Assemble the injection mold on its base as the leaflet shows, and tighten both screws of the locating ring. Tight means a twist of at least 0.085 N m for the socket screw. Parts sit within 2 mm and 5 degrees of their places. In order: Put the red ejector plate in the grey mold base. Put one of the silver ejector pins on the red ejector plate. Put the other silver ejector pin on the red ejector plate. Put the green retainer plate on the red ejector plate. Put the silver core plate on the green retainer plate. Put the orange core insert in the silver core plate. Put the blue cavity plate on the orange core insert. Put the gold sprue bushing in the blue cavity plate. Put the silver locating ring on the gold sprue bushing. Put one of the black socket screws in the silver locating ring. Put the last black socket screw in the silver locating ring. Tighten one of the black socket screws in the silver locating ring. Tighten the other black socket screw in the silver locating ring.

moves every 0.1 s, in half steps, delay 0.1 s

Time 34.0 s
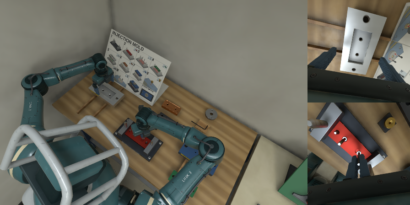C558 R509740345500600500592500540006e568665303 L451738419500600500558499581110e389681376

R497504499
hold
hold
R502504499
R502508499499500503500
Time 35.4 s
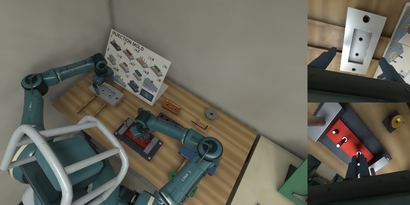C558 R508745345499600500591501541006e568669303 L451738419500600501558499581110e389681376

hold
hold
R500488500
R500468500
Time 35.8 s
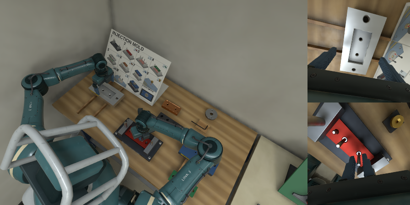C558 R508745345499600500591501541018e568669304 L451738419500600500558499581110e389681376

R506444494500498500500
R517426482500494500500e517456467
R537432463500488500540
R559460440500482500540
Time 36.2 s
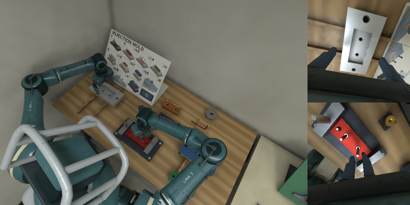C558 R510734343499600500591501542018e570663300 L451738419500600500558499581110e389681376

R571490425500480500540
R574506422499478498540
R574518422499478498540e548516399
R573528425498478501500
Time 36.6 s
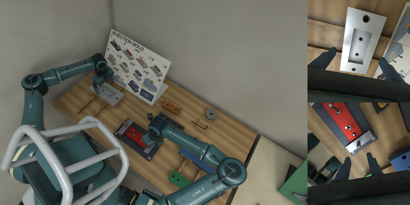C558 R524730329499600501584500555045e582663281 L451738419500600500558499581110e389681376

R571534425498478501500
R571536425499480498500
R571532425499480498500
R571532425499478498500
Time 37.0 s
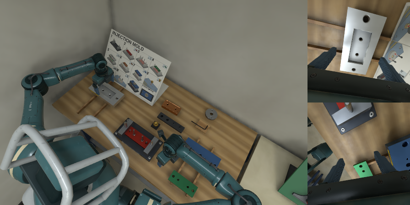C558 R539736313499600500574500568076e589669257 L451738419500600500558499581110e389681376

R570534428499480498500
R567532433500482500500
R555524443498484501500
R539518458497488499500
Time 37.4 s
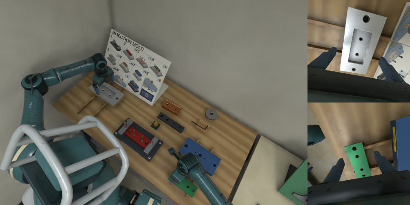C558 R554743297499600500563500578076e587678230 L451738419500600500558499581110e389681376

R523510478499492498500
R510504491
hold
hold
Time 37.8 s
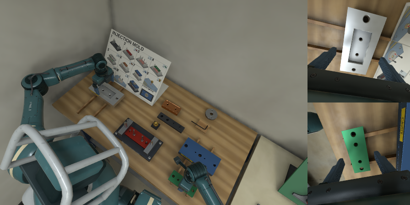C558 R560746291499600500558501582076e584681220 L451738419500600500558499581110e389681376

hold
hold
R498520501500502500500
R496538499
R497542499
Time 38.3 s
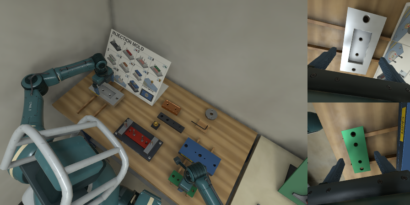C558 R560747291499600500558500581076e584681221 L451738419500600501558499581110e389681376

R500534500
R500522500
hold
hold
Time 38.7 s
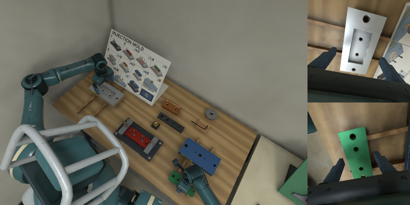C558 R560755291500600500558501581076e585681222 L451738419500600500558499581110e389681376

R500498500500500500460
R500500500500500500460
R500500500500502500460
R500500500500502500460
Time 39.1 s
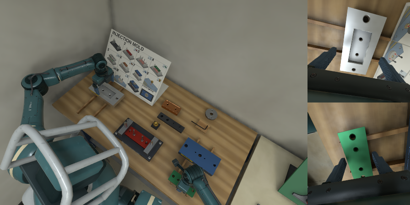C558 R560755291500600500558500581062e585681222 L451738419500600500558499581110e389681376

R500500500500500500460
R500500500500500500490
R500500500500500500490
R500500500500500500490
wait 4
R497480503
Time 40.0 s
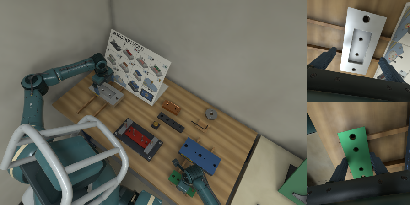C558 R560755291500600500559500581055e585681222 L451738419500600500558499581110e389681376

R490462509
R472452530
R452448549e522472577
R441448558e523458600
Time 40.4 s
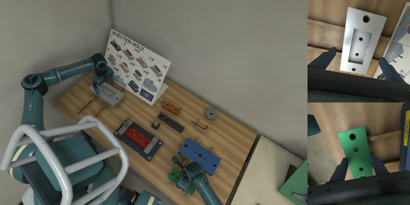C558 R557749293500600500559500581055e586680226 L451738419500600501558499581110e389681376

R438450562
R438450563
R436450564
R435454567500498500500
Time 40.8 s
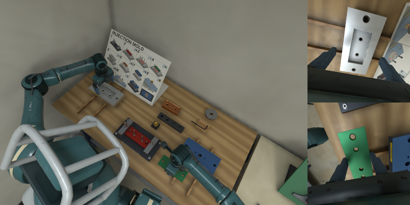C558 R544737307500600500559500581055e590671248 L451738419500600501558499581110e389681376

R435462567
R432474570e468466606
R428488571e458472607
R427494573e453480603
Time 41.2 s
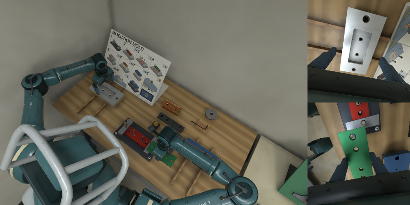C558 R529729321500600499558500581055e585663273 L451738419500600501558499581110e389681376

R427498575e445490599
R429500573e442496589
R429502573e440498582
R437514566
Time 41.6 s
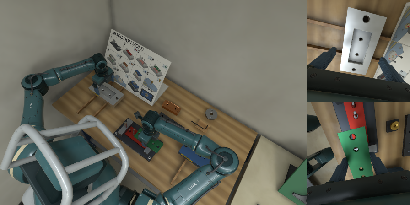C558 R514729337500600499559500581055e573660294 L451738419500600501558499581110e389681376

R449528552
R472536530
R492532513
R501520502
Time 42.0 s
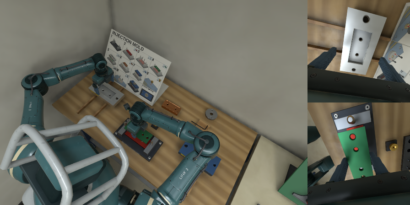C558 R502734348500600499558500581055e563663307 L451738419500600500558499581110e389681376

hold
hold
hold
R501502502500502500500
R501506502
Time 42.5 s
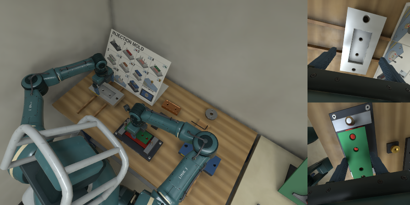C558 R502737349500600500558500581055e563665307 L451738419500600500558499581110e389681376

R501516502
R500524500
R500528500
R500528500
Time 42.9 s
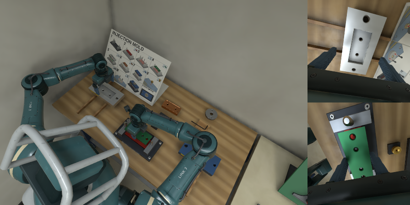C558 R503740349500600500559500581055e563667308 L451738419500600500558499581110e389681376

R500528500
R500528500e495510506
R500528500e499506503
R500528500
